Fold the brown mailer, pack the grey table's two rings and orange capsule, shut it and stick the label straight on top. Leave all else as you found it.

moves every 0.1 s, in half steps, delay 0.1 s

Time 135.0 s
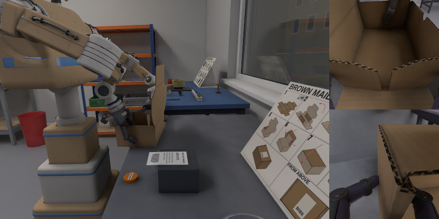C515 R467581443539592508514485598004t500487643i500507641e456498389 L476578495487547413401500514126t500592636i500411639e445509581

R496496495512500499500
R496496493514500498500t500520490i500480490
R496494495515500495500t500515493i500485493
R497494497515500495500t500518491i500480490
R497494497514500498500t500520489i500476487
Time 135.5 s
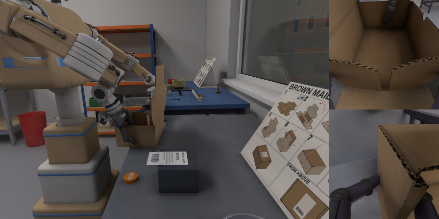C515 R467581442540590517514475596004t500487643i500508643e452499378 L476578495487547413401500514126t500592636i500411639e445509581

Rt500521488i500475485
Rt500523488i500472484
R499500502494500500500
R499504504484500503500
R499504504480500504500
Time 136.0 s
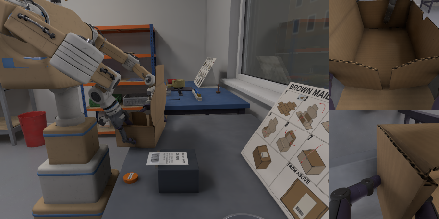C515 R467581441541589521514472595004t500488643i500509643e449499374 L476578495487547413401500514126t500592636i500412639e445509581

R501504504478500504500
R501504504476502505500e535486584
R501506504478502504500e532480582
R501506502486500502500
Ri500474486
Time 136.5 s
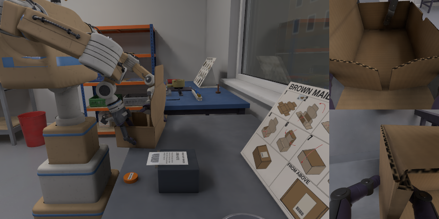C515 R467582442537593504514490598003t500488644i500508642e458497393 L476578495487547413401500515126t500591636i500412639e445509580

hold
hold
R500506500496502501500e503496512
R500508500e506490519
R498510501496500501500e506492519
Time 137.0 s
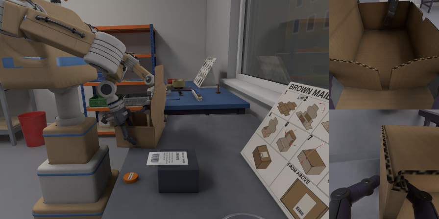C515 R467582442537593501514493599003t500488644i500507642e459496397 L476578495487547413401500514126t500591636i500412639e445509580

R500512500494500502500t500522488i500472483e506496519
R500514500494500502500e504496520
R498514501496500501500e503496518
hold
R499514498498500501500
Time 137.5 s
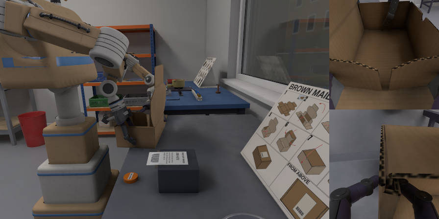C515 R467583442536593497514497599002t500488643i500507641e461493402 L476578495487547413401500514126t500591636i500412639e446509580

hold
hold
R498510499502502501500t500517492i500479489
R496508501504502501500t500506498i500492497e501496496
R496506501506500500500t500499500i500501500e503488495
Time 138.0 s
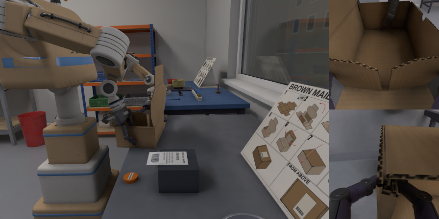C515 R467582442536593497515498599002t500487643i500507641e461492402 L476578495487547413401500515126t500591636i500412639e446509580

R496504499506500498500t500497500i500503500e502492493
R496500499506502498500t500497500i500505501e502496491
R496494499t500491501i500513503
R495490497504500499500t500489502i500514504
R495490497506500498500t500493502
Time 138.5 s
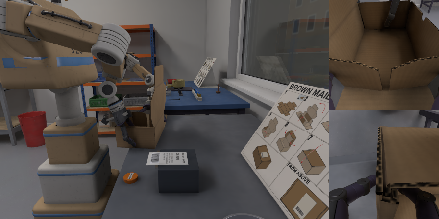C515 R466583443537593500516494599015t500481644i500513643e461490402 L476578495487547413401500514126t500591636i500412640e445509581

R495492497t500498501i500506502
R495486497506500500500i500503501
R497462497516500504500
R498438494525498507500e487464406
R499432490526496511500e476464390
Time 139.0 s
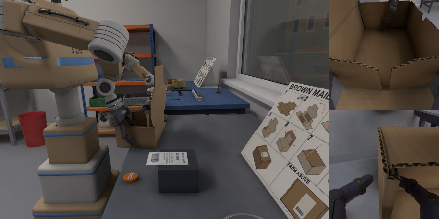C515 R466578442536593507516486598033t500474646i500524646e461487395 L476578495487547413401500514126t500591636i500412640e445509581

R499440488525496515500
R499454488522494519500
R498460486520492519500
R497474476514494513500
R495490468
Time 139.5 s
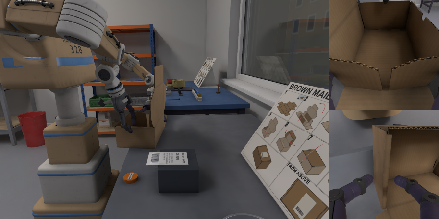C515 R466564440523593528515468594033t500474646i500524646e453479370 L476578495487547413401500514126t500591636i500412640e445509581

R494506479
R496518493
R498522499
R498522499
R498518499i500500501
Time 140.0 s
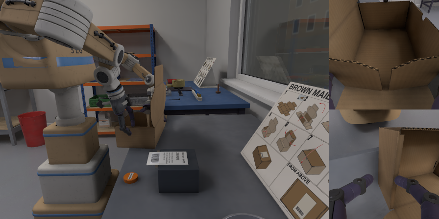C515 R465566436520593532514465593034t500474646i500525646e448481363 L476578495487547413401500514126t500591636i500412640e445509581

hold
Ri500499503
Ri500498503
hold
Ri500498504
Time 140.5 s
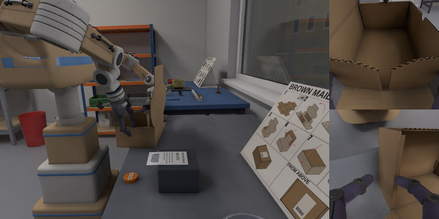C515 R465566436521592533514464592035t500474646i500526645e447482362 L476578495487547413401500514126t500591637i500413640e445509580

L498498499
hold
Ri500498503
hold
R499512498i500497503 L496498499500498500500
R501508498495496504500 L494498500500496500500
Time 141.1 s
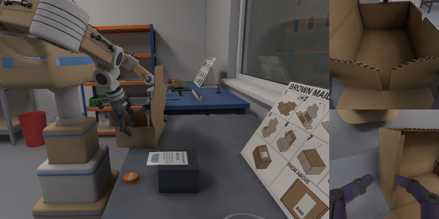C515 R465566436521592533514464592035t500474646i500526647e447482362 L476578495488547413401500514126t500591637i500413640e445509581

R506508498494494502500 L492498500500494500500
R510508499496492501500 L492498500500492500500t500504497i500487491
R512510499496492501500i500498501 L490498501500490500500t500506496i500481486
R513510496496492501500 L488498501500490500500t500506496i500479483
R513510496496492499500i500498500 L490498501500490500500t500501500i500497497
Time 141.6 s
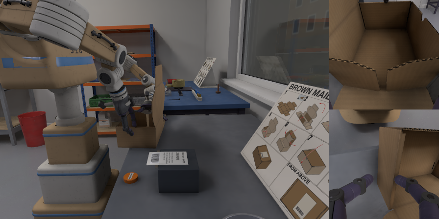C515 R467566436518592534508464593034t500474646i500525648e447481362 L474578495494547412400500507126t500595634i500399631e442510584

R514510498496492499500 L492498502500490500500t500497502i500507506
R510508497496494501500i500497500 L494496502i500510508
R508508498 L494498502500496500500i500505504
R503508497496500499500 L496498499
R501508498496500499500i500496500 Li500496496
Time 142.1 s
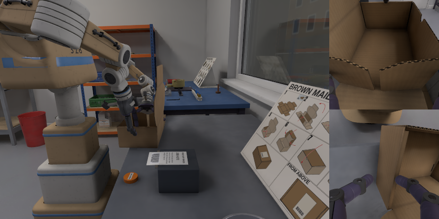C515 R470566436516592535502464593035t500474646i500526647e448480362 L473578496499547412400500501126t500593635i500407637e438512588

Li500489490
hold
R499504496t500497500i500499500 L499496504
R493484496496510501500 L500490527i500498498
R485462498498520501500i500501500e507472504 L496484549499498498500i500502501
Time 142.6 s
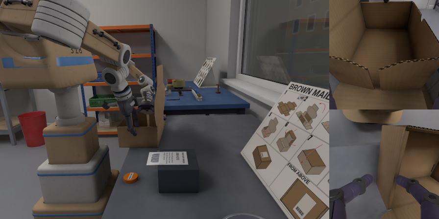C515 R469566436516593534503465594036t500473646i500526647e448480362 L473578497499547412400500501126t500593635i500401633e437512588

R484460515502530506500 L465488552499490496500i500503502
R486476529506538513500i500502500 L433498541500482494500
R488488537509546518500 L414504534502478491500
R494492537510548520500 L406506528501474489500e413492551
R501494537513550521500 L401508525501472489500
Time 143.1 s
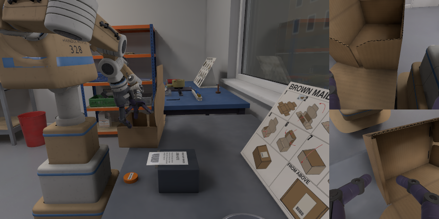C515 R466559442517593533537463585039t500472646i500527647e452476366 L460577508514548413401505488126t500593635i500409639e423509602

R504494534513550521500 L405508524499472490500
R507494531512548519500 L424514526495470491500
R511494530512548519500 L444520529490466493500
R516494525512548519500 L463524530486466494500
R517498522512548519500e508500514 L472528531483466492500
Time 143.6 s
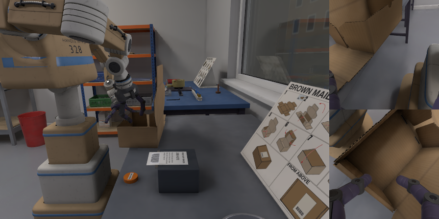C515 R469558451515592536576466555039t500472646i500527647e456478373 L441581516541543419409511460126t500593635i500410639e401508609

R517508522511544517500e507508517 L476528532483464492500
R515522529508536514500 L477524530484466494500
R510546541504520507500 L484514517491478496500
R506568550502506501500
R504582541
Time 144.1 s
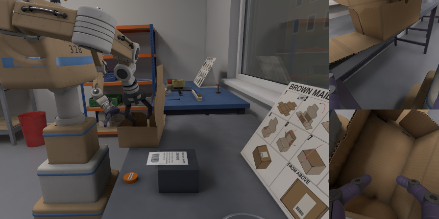C515 R473566460514592537593474527039t500472646i500527647e458483381 L436587523562532428422508438126t500593635i500410639e388516603

R502584527
R499562511 L499496498
R498536501
R497524497
R497520497e497510505
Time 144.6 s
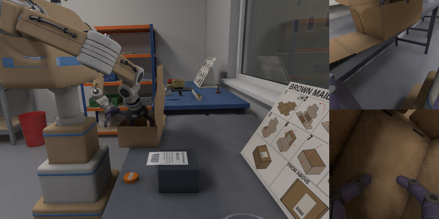C515 R474583465514591538593474527039t500472646i500527647e457496388 L436587523562531428423509437126t500593635i500410639e388516603

R498512499e501502504
R501510498
Rt500496502
hold
R501510498t500495503
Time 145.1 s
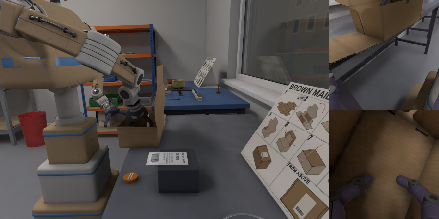C515 R473584465514592538593475527037t500474645i500527647e457496389 L436587523562531428423508437126t500593635i500410639e388517603

Lt500497502i500498498
Rt500494503 Lt500491506i500505502
Rt500493503 Lt500486509i500512506
Lt500485508i500513505
Rt500493503 Lt500490505i500508502
Rt500492503
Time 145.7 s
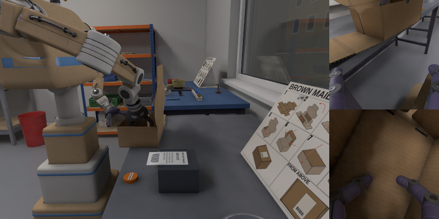C515 R473583465513592538593475527037t500474646i500527647e457496389 L436587523562531428423509437126t500578644i500425648e388517603

Rt500492502 Lt500498501
hold
Rt500492502 Li500508500
Rt500492502 Lt500500499i500516503
Lt500491503i500522503
